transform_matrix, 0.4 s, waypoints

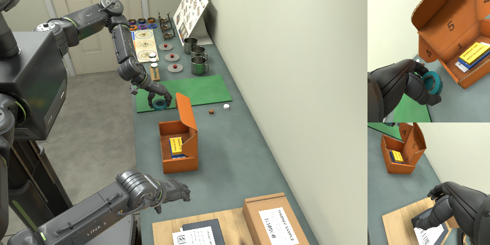R 473 -250 182, 0 0 -100, 73 68 0, 62, tips 12 2 105, 18 76 105, 3 76 105, -11 77 102, -23 78 91. L 414 229 128, 0 0 -100, -99 -14 0, 51, tips 14 -7 104, 17 -71 105, 3 -70 106, -11 -65 102, -23 -66 91. Base. Camera 523 -673 889, -1 72 -69, 100 0 -2
right matrix: -0.681 0.733 -0.001 0.473 0.733 0.681 -0.001 -0.250 0.000 -0.002 -1.000 0.182; gripper: 0.062; thumb: 0.012 0.002 0.105; index: 0.018 0.076 0.105; middle: 0.003 0.076 0.105; ring: -0.011 0.077 0.102; little: -0.023 0.078 0.091
left matrix: 0.140 -0.990 0.004 0.414 -0.990 -0.140 -0.001 0.229 0.002 -0.003 -1.000 0.128; gripper: 0.051; thumb: 0.014 -0.007 0.104; index: 0.017 -0.071 0.105; middle: 0.003 -0.070 0.106; ring: -0.011 -0.065 0.102; little: -0.023 -0.066 0.091
base: 0.000 0.000 0.000

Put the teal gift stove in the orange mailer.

right matrix: -0.681 0.733 -0.002 0.474 0.733 0.681 0.000 -0.251 0.001 -0.001 -1.000 0.182; index: 0.017 0.076 0.105; middle: 0.004 0.077 0.105
left matrix: 0.132 -0.991 0.001 0.445 -0.991 -0.132 0.002 0.119 -0.001 -0.002 -1.000 0.122; gripper: 0.037; thumb: 0.013 -0.017 0.104; index: 0.018 -0.063 0.105; middle: 0.003 -0.067 0.105; ring: -0.011 -0.064 0.102
base: -0.001 0.000 0.000
